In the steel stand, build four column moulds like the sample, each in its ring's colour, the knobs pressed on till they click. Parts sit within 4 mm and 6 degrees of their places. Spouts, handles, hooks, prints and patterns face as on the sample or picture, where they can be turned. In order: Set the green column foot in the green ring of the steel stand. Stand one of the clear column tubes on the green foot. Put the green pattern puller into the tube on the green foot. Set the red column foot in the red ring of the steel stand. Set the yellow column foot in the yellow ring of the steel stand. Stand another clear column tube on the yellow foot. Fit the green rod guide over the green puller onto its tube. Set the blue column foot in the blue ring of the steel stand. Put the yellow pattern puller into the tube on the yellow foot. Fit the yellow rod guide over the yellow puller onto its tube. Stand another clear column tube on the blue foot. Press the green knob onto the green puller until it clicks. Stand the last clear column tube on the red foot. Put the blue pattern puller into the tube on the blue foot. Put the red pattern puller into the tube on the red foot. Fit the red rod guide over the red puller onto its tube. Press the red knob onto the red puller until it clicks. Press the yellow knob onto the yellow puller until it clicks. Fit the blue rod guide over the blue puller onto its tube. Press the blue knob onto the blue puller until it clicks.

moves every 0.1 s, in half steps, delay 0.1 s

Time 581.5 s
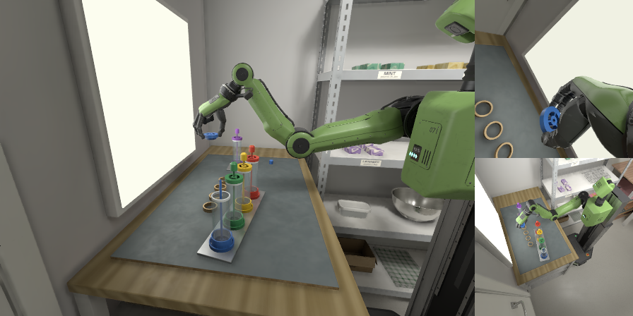C519 R479540428492596527404500471044t515517624i524576625m506577625r490542556e557544419

B450498551
B456498546
B468499534
B485499516
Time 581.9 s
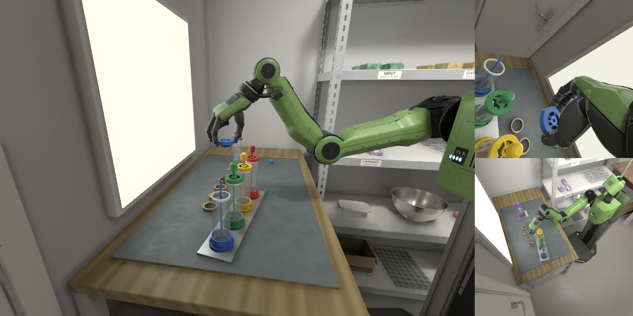C519 R495538402488596525409500458044t515517624i524576625m506577625r490542556e570544406

R493504503
hold
hold
hold
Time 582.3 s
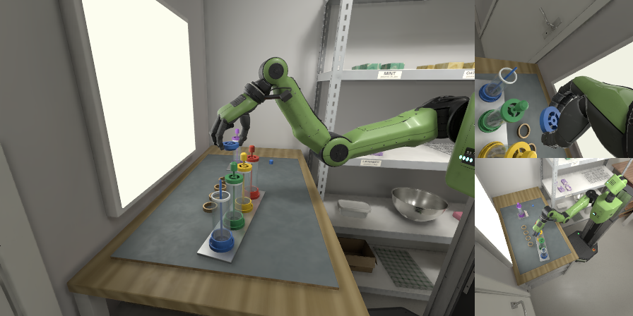C519 R495539399488596525410500456044t515517624i524576625m506577625r490542556e571544405

R505496497
hold
hold
R494494460500490500500 B500500500
